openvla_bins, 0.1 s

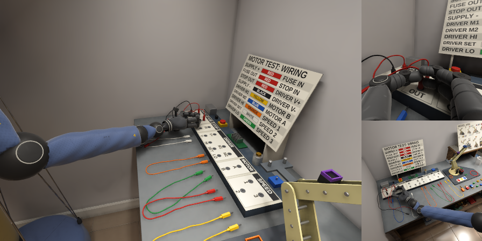R 87 -28 1043, 78 -28 56, 63 37 -69, 0, tips 0 -10 159, 15 3 157, -15 13 161. Base. Camera 538, 0 -88 -47

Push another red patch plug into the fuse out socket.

128 130 129 128 128 128 0 128 128 128 128 128 128 128 128 128 128 128 128
